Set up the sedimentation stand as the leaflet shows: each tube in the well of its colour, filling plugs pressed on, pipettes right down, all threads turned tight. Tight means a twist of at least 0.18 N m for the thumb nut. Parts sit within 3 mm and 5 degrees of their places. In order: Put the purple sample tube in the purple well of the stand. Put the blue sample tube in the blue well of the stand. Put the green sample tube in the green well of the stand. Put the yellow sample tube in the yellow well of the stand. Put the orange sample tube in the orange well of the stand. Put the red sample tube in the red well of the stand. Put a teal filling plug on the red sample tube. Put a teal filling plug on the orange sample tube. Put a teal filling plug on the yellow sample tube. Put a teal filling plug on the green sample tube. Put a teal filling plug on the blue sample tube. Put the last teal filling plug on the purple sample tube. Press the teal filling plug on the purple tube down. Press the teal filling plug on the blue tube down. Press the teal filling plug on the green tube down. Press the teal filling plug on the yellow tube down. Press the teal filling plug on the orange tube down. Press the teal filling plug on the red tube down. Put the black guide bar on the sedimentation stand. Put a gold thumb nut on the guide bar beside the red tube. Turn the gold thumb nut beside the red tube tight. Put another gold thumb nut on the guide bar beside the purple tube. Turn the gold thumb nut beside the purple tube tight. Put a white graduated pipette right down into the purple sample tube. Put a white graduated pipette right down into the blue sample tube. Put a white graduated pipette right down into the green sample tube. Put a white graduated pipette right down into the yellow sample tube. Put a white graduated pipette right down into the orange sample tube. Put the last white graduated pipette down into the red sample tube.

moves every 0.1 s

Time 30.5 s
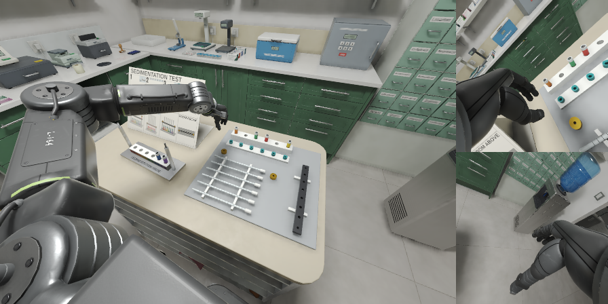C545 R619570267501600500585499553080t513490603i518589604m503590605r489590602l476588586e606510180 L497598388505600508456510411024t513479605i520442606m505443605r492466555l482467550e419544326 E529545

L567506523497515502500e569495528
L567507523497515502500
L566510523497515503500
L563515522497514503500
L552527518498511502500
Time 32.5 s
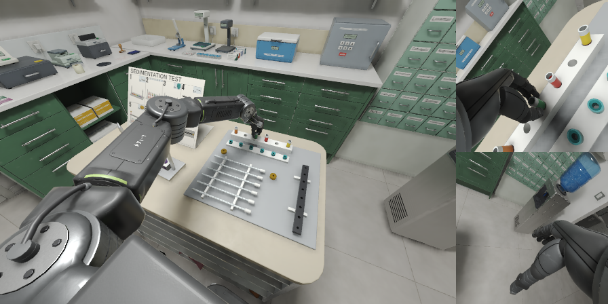C545 R619570267500600500585500553080t513490603i518589604m503590605r489590602l476588586e606510179 L533620401500600500432500426015t513475605i520448606m505446605r492466555l482467550e462558336 E529545

Lt500495500m500505500
Lt500495499i500504499m500502499
Lt501491497i499506498m500503498r500500498l500500498
L499498499t500496498i499504498m500501499
L499492499t501497499r500500497e503494501
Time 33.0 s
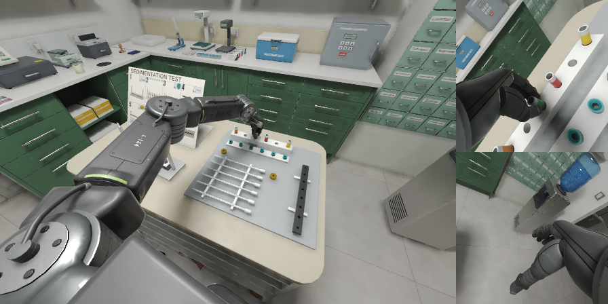C545 R619570267500600500585500553080t513490603i518589604m503590605r489590602l476588586e606510179 L533620401500600500432500426010t512472604i520450605m505449604r492466554l482467548e462558335 E529545

L499483499t501495499i499504499l501499498
L498472499t502493498m500502499r500500498
L495463497500499500500t502492498i499505499r500500498l501500498
L482457494501496499500t502492498i499507498m500503499r500500498l500500498
L467457489502493499500t501492498r499500498
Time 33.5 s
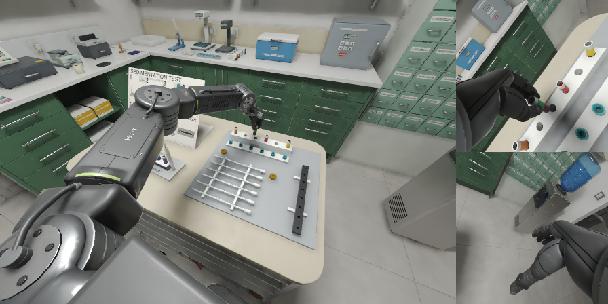C545 R619570267500600500585500553080t513490603i518589604m503590605r489590602l476588586e605510179 L530608400501600501434501425009t513472604i520450606m506450604r492466550l482467545e459551336 E529545

L449468485503489498500r499500498l500500498e441473494
L438480481504487497500t501490497m499503499r500499498l500499498e433478489
L431491478504485496500t502489497
L430496477504485496500r500499499
L429498477504484497500t502490497m500503499r500499499l500499499
